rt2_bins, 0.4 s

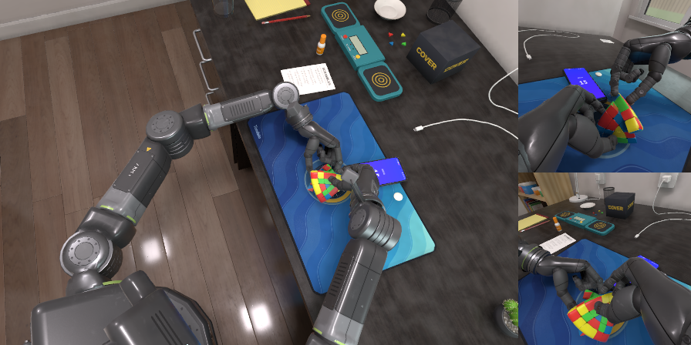R 715 236 82, -26 59 -77, 93 37 -3, 6, tips 14 31 125, 16 60 126, 6 44 74, -10 40 66, -22 39 59. L 702 269 31, -26 -74 -62, -93 36 -5, 24, tips 15 -21 124, 14 -74 125, 6 -45 65, -10 -42 58, -22 -41 53. Camera 414 0 801, 16 38 -91, 94 -33 2

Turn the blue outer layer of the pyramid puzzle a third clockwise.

0 131 121 123 135 163 96 255 128 129 128 128 128 128 128 128 128 128 128 128 128 128 128 128 128 128 132 127 128 232 128 128 128 128 129 129 128 128 128 128 128 128 128 128 128
